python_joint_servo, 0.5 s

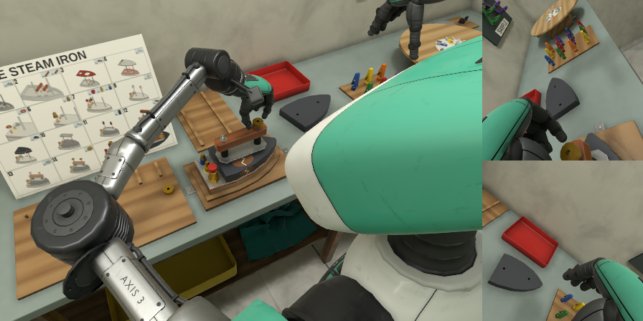R joints 108 101 -52 123 92 -95 32, 381 -415 303, 0 0 -100, 98 -21 0, 96, tips 15 -12 123, 21 106 124, 4 106 125, -13 107 122, -28 104 102. L joints 105 15 -82 83 103 -61 -20, 501 -139 158, 2 -5 -100, -7 100 -5, 19, tips 15 -23 124, 15 -71 125, 7 -43 74, -10 -40 66, -21 -39 60. Torso joints 172. Base. Camera 73 240 655, 53 -40 -75, -63 -78 -2
right.servo_j([1.881, 1.768, -0.913, 2.140, 1.607, -1.667, 0.566])
right.gripper.move(0.096)
right.move_thumb(0.015, -0.012, 0.123)
right.move_index(0.021, 0.106, 0.124)
right.move_middle(0.004, 0.106, 0.125)
right.move_ring(-0.013, 0.107, 0.122)
right.move_little(-0.028, 0.104, 0.102)
left.servo_j([1.834, 0.256, -1.436, 1.454, 1.804, -1.057, -0.348])
left.gripper.move(0.019)
left.move_thumb(0.015, -0.023, 0.124)
left.move_index(0.015, -0.071, 0.125)
left.move_middle(0.007, -0.043, 0.074)
left.move_ring(-0.010, -0.040, 0.066)
left.move_little(-0.021, -0.039, 0.060)
torso.move(0.172)
base.move(0.000, 0.000, 0.000)

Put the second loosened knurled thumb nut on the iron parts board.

right.servo_j([1.881, 1.766, -0.912, 2.142, 1.606, -1.668, 0.569])
left.servo_j([1.775, -0.017, -1.308, 0.934, 2.068, -1.526, -1.214])
left.gripper.move(0.020)
left.move_thumb(0.015, -0.022, 0.124)
left.move_ring(-0.010, -0.040, 0.065)
left.move_little(-0.021, -0.039, 0.059)
